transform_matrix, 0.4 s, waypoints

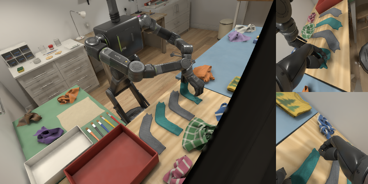R 545 135 871, 0 0 -100, 100 5 0, 0, tips 14 50 122, 21 57 126, 4 52 126, -12 51 122, -28 53 109. L 399 198 872, 0 0 -100, -57 82 0, 0, tips 17 -54 119, 30 -55 125, 4 -55 124, -12 -51 122, -27 -53 109. Base. Camera 944 -614 1619, -63 44 -64, 67 72 -17
right matrix: -0.052 0.999 0.002 0.545 0.999 0.052 -0.005 0.135 -0.005 0.002 -1.000 0.871; gripper: 0.000; thumb: 0.014 0.050 0.122; index: 0.021 0.057 0.126; middle: 0.004 0.052 0.126; ring: -0.012 0.051 0.122; little: -0.028 0.053 0.109
left matrix: -0.819 -0.574 0.000 0.399 -0.574 0.819 -0.005 0.198 0.003 -0.004 -1.000 0.872; gripper: 0.000; thumb: 0.017 -0.054 0.119; index: 0.030 -0.055 0.125; middle: 0.004 -0.055 0.124; ring: -0.012 -0.051 0.122; little: -0.027 -0.053 0.109
base: 0.000 0.000 0.000

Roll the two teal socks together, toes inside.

right matrix: -0.052 0.999 0.002 0.546 0.999 0.052 -0.005 0.134 -0.005 0.001 -1.000 0.867; gripper: 0.050; thumb: 0.014 0.012 0.124; index: 0.022 0.079 0.126; middle: 0.003 0.081 0.127; ring: -0.012 0.081 0.122; little: -0.029 0.081 0.111
left thumb: 0.020 -0.075 0.105; index: 0.020 -0.037 0.116; middle: 0.005 -0.046 0.120
